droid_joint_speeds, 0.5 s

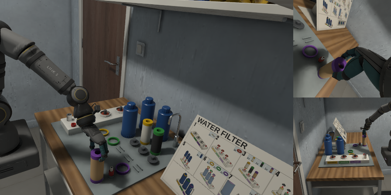R joints -4 2 -43 129 -49 30 81, 328 -286 127, 0 0 -100, 17 -99 0, 42, tips 13 11 104, 20 66 105, 5 66 105. Torso joints 508. Base. Camera 66 -805 608, 61 69 -39, 78 -62 12

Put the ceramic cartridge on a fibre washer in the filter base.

[-0.25, -0.32, 0.34, -0.01, -0.02, 0.60, 0.30, 0.67, 0.000, 0.000, 0.000, 0.000, 0.000, 0.000, 0.000, 0.000, 0.000, 0.000, 0.000, 0.000, 0.000]
